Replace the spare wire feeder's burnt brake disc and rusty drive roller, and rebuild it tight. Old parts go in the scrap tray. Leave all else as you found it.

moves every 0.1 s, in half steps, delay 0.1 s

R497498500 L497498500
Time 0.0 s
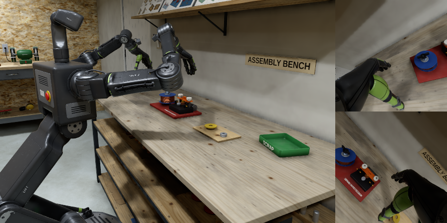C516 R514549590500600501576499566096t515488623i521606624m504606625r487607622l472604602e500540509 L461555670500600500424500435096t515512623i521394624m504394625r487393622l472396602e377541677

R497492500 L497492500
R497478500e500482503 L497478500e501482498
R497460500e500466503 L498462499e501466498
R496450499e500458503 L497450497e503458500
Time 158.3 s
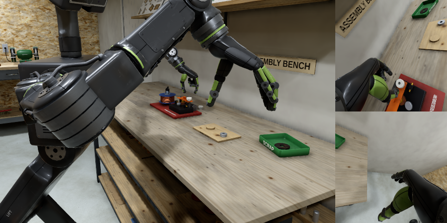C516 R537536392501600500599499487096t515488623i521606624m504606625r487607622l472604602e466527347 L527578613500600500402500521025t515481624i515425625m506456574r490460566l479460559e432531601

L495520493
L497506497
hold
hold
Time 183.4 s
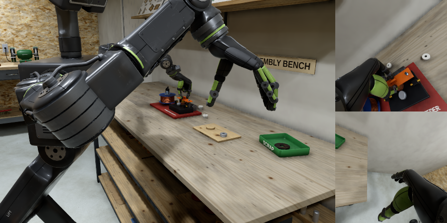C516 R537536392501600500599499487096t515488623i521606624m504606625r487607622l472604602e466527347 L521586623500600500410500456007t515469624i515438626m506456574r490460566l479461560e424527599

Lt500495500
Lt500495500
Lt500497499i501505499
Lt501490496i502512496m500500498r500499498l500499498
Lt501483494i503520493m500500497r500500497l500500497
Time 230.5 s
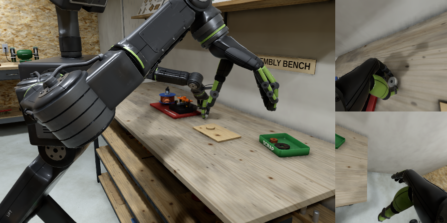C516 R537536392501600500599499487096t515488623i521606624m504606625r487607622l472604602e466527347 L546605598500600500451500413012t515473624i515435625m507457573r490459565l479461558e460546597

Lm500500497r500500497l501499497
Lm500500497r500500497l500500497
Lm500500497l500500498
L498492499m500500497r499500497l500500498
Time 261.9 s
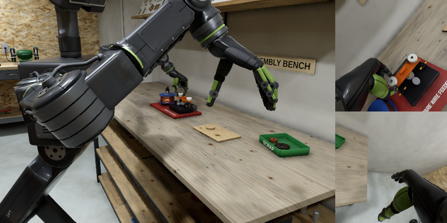C516 R536535392501600500599499487096t515488623i521606624m504606625r487607622l472604602e466527347 L516584634500600500400500501012t515473624i515436625m507455562r490457556l478458551e427530600

L500498497501550498500
L500498497501522498500
hold
hold
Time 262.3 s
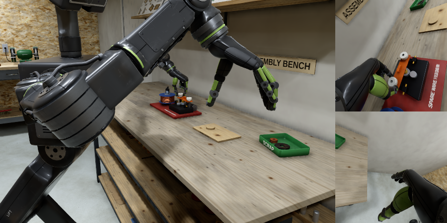C516 R537535392501600500599499487096t515488623i521606624m504606625r487607622l472604602e466527347 L516584634501600500403501524013t515473625i515436625m507455562r490457556l478458551e431533601

L497496500t499490497i501509497
L496494502t500496499i501504499
Lt500501500i500499500
L494494500t500503500i500498500
L485494502t500505500i500496500
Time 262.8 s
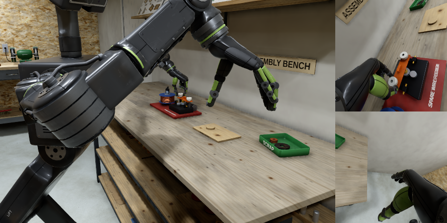C516 R537536392501600500599499487096t515488623i521606624m504606625r487607622l472604602e466527347 L516584634501600500403500524015t516474625i515434625m507455562r490457556l478458551e431532601

L473496500t500504500
L469498484t500502500
L476498466499500502500
L516498466i501508499
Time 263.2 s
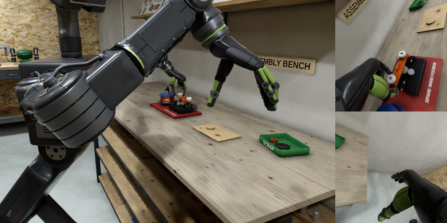C516 R537536392500600500599500487096t515488623i521606624m504606625r487607622l472604602e466527347 L512584632501600500403501524023t516478624i514424626m507455562r490457556l478458551e425531600

L555496479i501506499
L549498505t500499500i500501500m500501505r500501504l500502504
L519500530i500496501m500501506
L510498546m500500506l500501502
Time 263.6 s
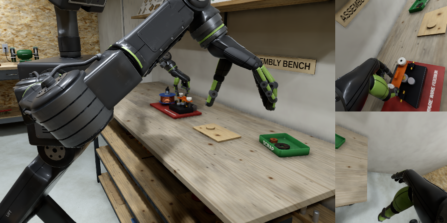C516 R537536392501600500599499487096t515488623i521606624m504606625r487607622l472604602e466527347 L519584631500600499403500524020t520479625i515432625m507456565r490458558l478460553e434533601

L509498550t492497500m500500504r500500502l501500502
L478500537t489492499r500500502
L443500517t494492499
L450496488t500498500m499500502r500500502l500500502
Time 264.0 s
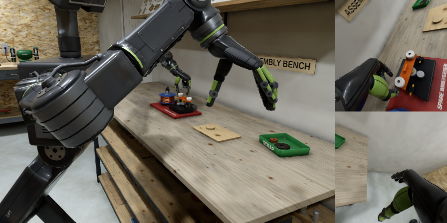C516 R537536392501600500599499487096t515488623i521606624m504606625r487607622l472604602e466527347 L517584639500600499403500524019t514477624i515430626m507456570r490458561l479460556e434533601

L479494460t502500500r500500502l500501502
L487496448m500500502r500500502l500501502
L485498447t501501500i502509499m500500502r500500502
L517498462i502511498r500501501l500500501
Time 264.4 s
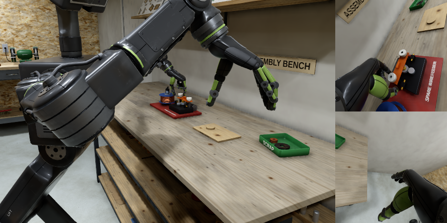C516 R537536392501600500599499487096t515488623i521606624m504606625r487607622l472604602e466527347 L512584632500600500403500524022t515476624i514423626m506457572r490458563l478461558e425530600

L557498481r500501501
L550500509i499500500r500501501l501500501
L521500531i499494502r500501501
L510496546
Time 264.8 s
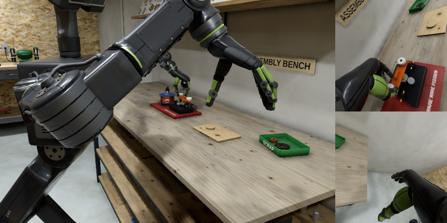C516 R537536392501600500599499487096t515488623i521606624m504606625r487607622l472604602e466527347 L519584631500600499403500524020t520479625i515432625m506457574r490460565l479461559e434532601

L510498549t492496499r500500501
L480500535t491491499
L443500517t495493499
L448496489t500499500
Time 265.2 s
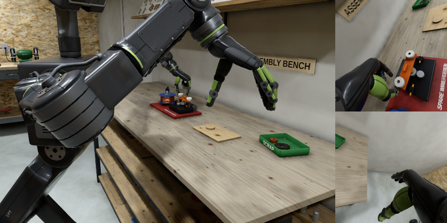C516 R537536392501600500599499487096t515488623i521606624m504606625r487607622l472604602e466527347 L517585639500600499403500524018t514476624i515430626m506457574r490460566l479461559e434533601

L480492462m500500501
L489494448t502501500
L486496446t501501500i502509499
L517496462i502510498
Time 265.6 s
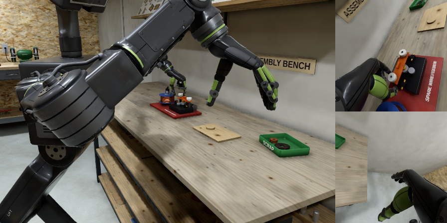C516 R537536392501600500599499487096t515488623i521606624m504606625r487607622l472604602e466527347 L513584634500600500403501524022t514476624i514422626m506457574r490460566l479461559e428531600

L555498482i501506499
L550500509i500501500
L521502531i499495501
L510498546
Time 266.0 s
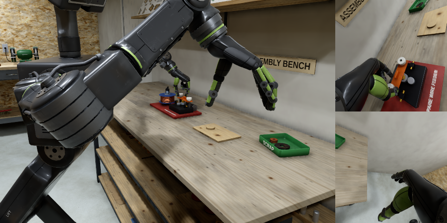C516 R537536392501600500599499487096t515488623i521606624m504606625r487607622l472604602e466527347 L519584631500600499403500524020t520479625i516432625m506457574r490460566l479461559e434532601

L510498549t491496499
L478498537t489491499
L443500517t495492499
L450496488t500499500
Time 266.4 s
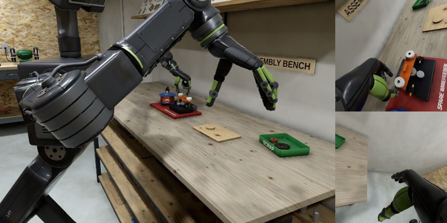C516 R537536392501600500599499487096t515488623i521606624m504606625r487607622l472604602e466527347 L517585639500600499403500524018t513476624i515430625m506456574r490460566l479461559e434532601

L480494462t502501500
L487496448i501502500
L485496447i502509499
L517496462i502511499
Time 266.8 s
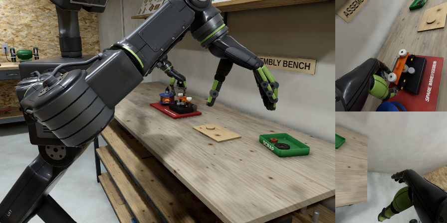C516 R537536392501600500599500487096t515488623i521606624m504606625r487607622l472604602e466527347 L512584632500600500403500524022t514476624i514423626m506457574r490460566l479461559e425529600

L558496482
L550500509i500500501
L519504527
L498498527t498499500
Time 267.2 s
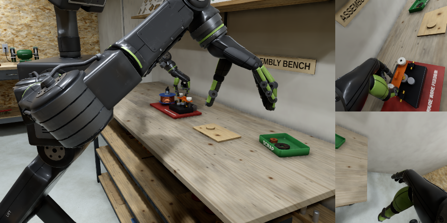C516 R537536392501600500599499487096t515488623i521606624m504606625r487607622l472604602e466527347 L519584630500600499403500524019t520478624i515432626m506457574r490460566l479461559e433532601

L498498514t492497500
Lt491495500
Lt492494499i500499499
Lt493492499
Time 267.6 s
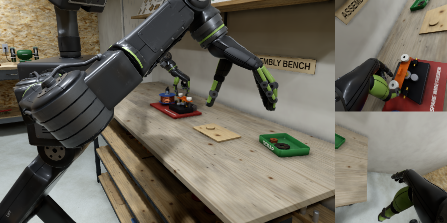C516 R536535392501600500599499487096t515488623i521606624m504606625r487607622l472604602e466527347 L518584633500600499403500524024t517482625i515430626m506457574r490460566l479461559e434532601

L511500515t494491499
L521498531t495490498
L495498533t496489498
L448500521t500492498
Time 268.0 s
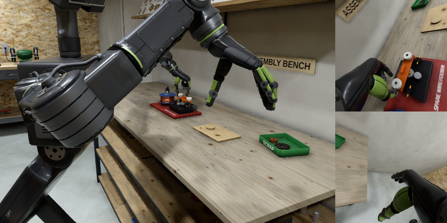C516 R536535392501600500599499487096t515488623i521606624m504606625r487607622l472604602e466527347 L521584637500600499403500524017t511475624i515430625m506457574r490460566l479461559e439533601

L440496496t503501500
L471494469t504505501
L488496453
L485498444t502503501i502508500
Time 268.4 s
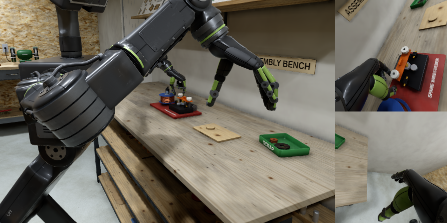C516 R536535392501600500599499487096t515488623i521606624m504606625r487607622l472604602e466527347 L513585636501600500403501524021t514475624i513422626m506457574r490460566l479461559e428530600

L506496457i502511499
L551496475i501509499
L555498500i500501500
L527500524
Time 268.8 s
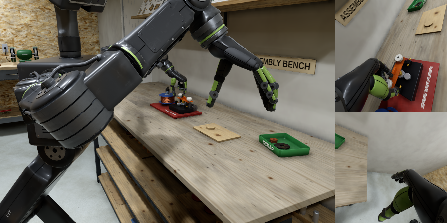C516 R536535391501600500599499487096t515488623i521606624m504606625r487607622l472604602e466527347 L517584629501600500403500524015t515477625i516438624m506457574r490460566l479461559e432530600

L511500542i499495501
L516498549t494498499
L493500542t490493499
L451500523t493491498
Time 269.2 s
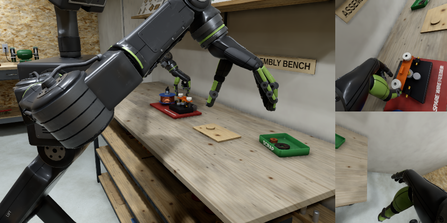C516 R536536391501600500599499487096t515488623i521606624m504606625r487607622l472604602e466527347 L520584636500600500403500524025t519484625i515430625m506456575r490460566l479461559e438533601

L443496498t499497500
L472494468t502500500
L488496453
L482496445i502507499e457494494
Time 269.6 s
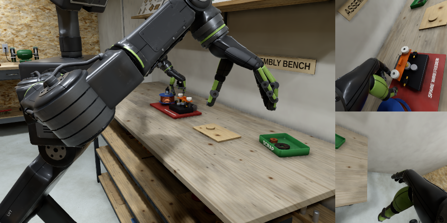C516 R537535392501600500599499487096t515488623i521606624m504606625r487607622l472604602e466527347 L513585636501600500403501524022t514476624i513422626m506456575r490460566l479461559e429529600

L506496457i502510499e486502498
L551496475i501509499
L555500500i500502500
L527500524i500495501
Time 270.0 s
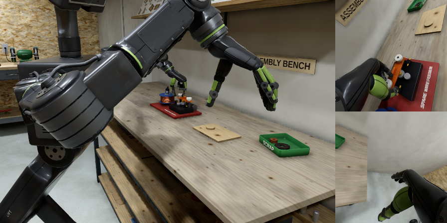C516 R536535391501600500599499487096t515488623i521606624m504606625r487607622l472604602e466527347 L517584629500600500403500524014t515476624i516438624m506457574r490460566l479461559e431531601

L511500542i499495501
L516498549t494497500
L493498542t491493499
L452500525t493491499i500499500
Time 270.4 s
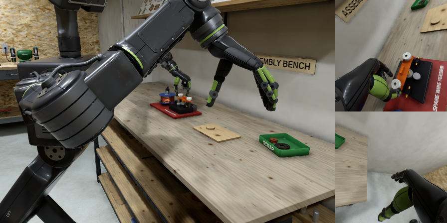C516 R536535391501600500599499487096t515488623i521606624m504606625r487607622l472604602e466527347 L520584637500600499403500524023t516481625i515430626m506456575r490460566l479461559e438534601

L443498498t499497500
L472494468t501500500
L488494453t502501500
L482496445i502507499
